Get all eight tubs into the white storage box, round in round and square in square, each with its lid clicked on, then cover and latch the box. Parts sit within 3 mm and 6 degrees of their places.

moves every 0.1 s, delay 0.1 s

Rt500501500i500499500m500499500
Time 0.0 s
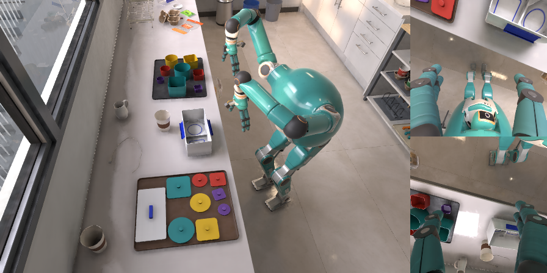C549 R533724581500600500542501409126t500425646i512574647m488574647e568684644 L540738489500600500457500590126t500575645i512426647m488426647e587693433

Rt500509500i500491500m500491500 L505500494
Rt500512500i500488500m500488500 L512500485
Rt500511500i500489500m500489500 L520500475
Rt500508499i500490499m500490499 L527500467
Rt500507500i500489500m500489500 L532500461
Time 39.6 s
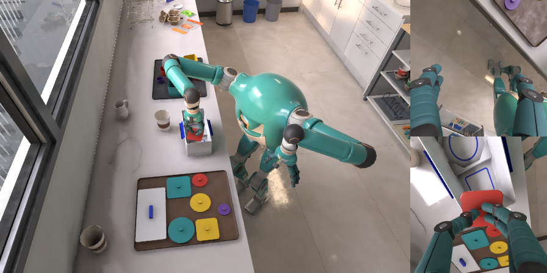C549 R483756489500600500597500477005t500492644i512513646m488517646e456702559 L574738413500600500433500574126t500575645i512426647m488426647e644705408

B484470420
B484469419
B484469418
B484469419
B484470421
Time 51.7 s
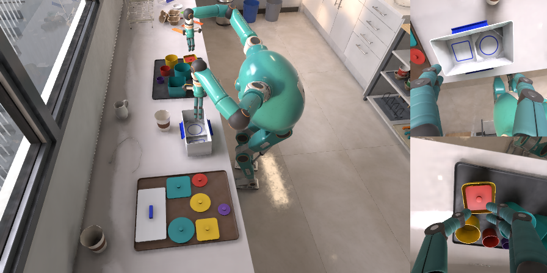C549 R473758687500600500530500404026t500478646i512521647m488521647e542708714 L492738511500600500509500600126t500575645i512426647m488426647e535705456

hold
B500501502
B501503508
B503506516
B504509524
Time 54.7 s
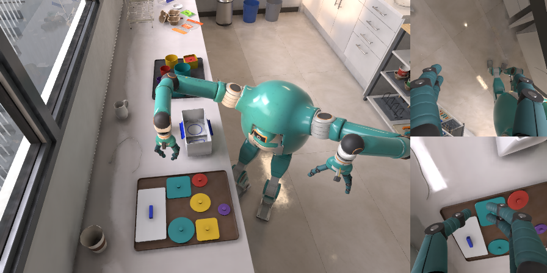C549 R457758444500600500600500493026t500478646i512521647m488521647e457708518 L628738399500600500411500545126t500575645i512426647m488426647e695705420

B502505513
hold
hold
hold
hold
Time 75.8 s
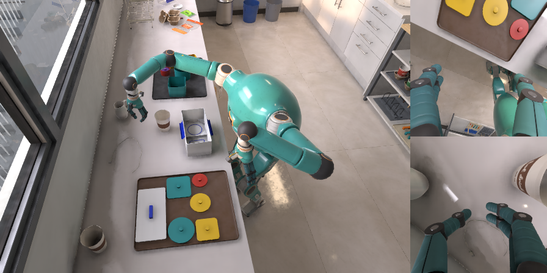C549 R407772513500600500596500471026t500478645i512521646m488521647e447716570 L546738408500600500445500583126t500575645i512426647m488426647e619705392

B503536573
B503535570
B503533566
B503530561
B503527556
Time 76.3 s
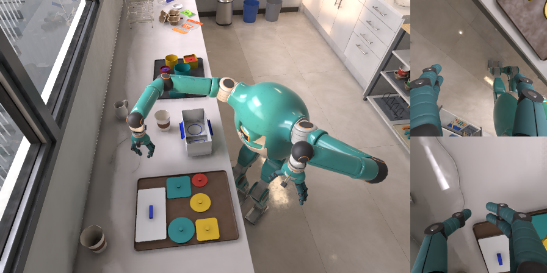C549 R425772457500600500600500495026t500478645i512521646m488521647e449716528 L585738390500600500426500567126t500575645i512426647m488426647e655705391

B503524549
B503521543
B502518536
B502515529
B501511521
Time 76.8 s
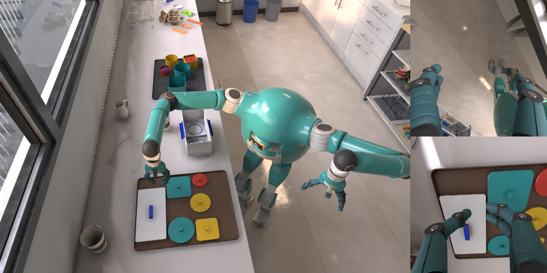C549 R447772419500600500599500513026t500478645i512521646m488521647e457716494 L616738382500600500415500553126t500575645i512426647m488426647e684705396

B501506513
hold
hold
hold
hold
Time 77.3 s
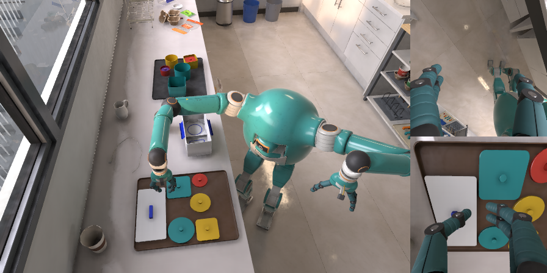C549 R453772411500600500599500517026t500478645i512521646m488521647e460716486 L623738381500600500413500549126t500575645i512426647m488426647e691705398

hold
hold
hold
R506500494500508500500
R512501487500515500500
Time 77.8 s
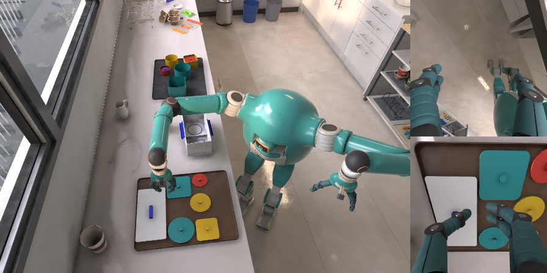C549 R454772411500600500599500512026t500478645i512521646m488521647e460716485 L623738381500600500413500549126t500575645i512426647m488426647e691705398

R515501484500518500500
R514501485501518500500
R513500486500518500500
R513501487500519500500
R514501487500519500500
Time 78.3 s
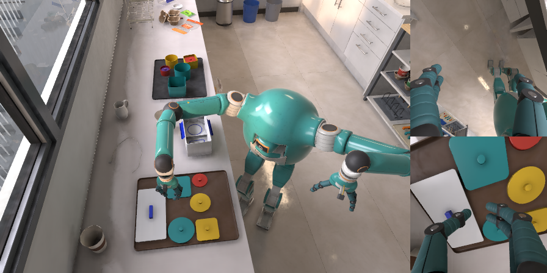C549 R461773403500600500598500482026t500478645i512521646m488521647e463717479 L623738381500600500413500549126t500575645i512426647m488426647e691705398

R513501487500518500500
R512500487500518499500e507496486
R512500487500518499500
R513501486500518500500
R514501485501518500500
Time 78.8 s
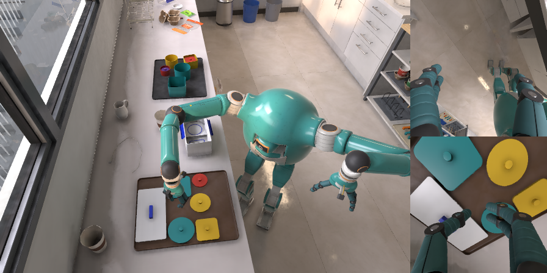C549 R468773396500600500586500449026t500478645i512521646m488521647e466716472 L623738381500600500413500549126t500575645i512426647m488426647e691705398

R517501483501518500500
R519502481500519500500
R519502480500519500500
R519501481500518500500
R518500482500518500500
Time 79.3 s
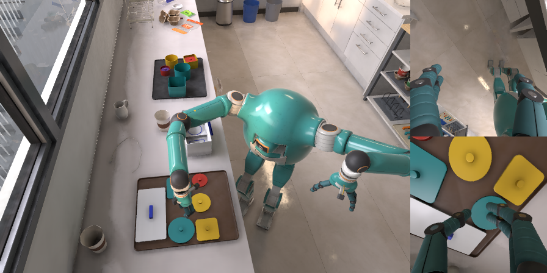C549 R478774385500600500560500420026t500478645i512521646m488521647e474717459 L623738381500600500413500549126t500575645i512426647m488426647e691705398

R516500483500518500500
R515501484500518500500
R515502485500518500500e515497486
R514502485500518500500e515499487
R513502485499518500500e514502486
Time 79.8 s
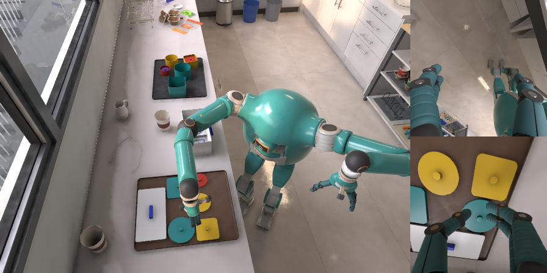C549 R486775377500600500532500405026t500478645i512521646m488521647e481717452 L623738381500600500413500549126t500575645i512426647m488426647e691705398

R512509488500515500500
R509515490500511500500
R505518495
R502515498
R501511500
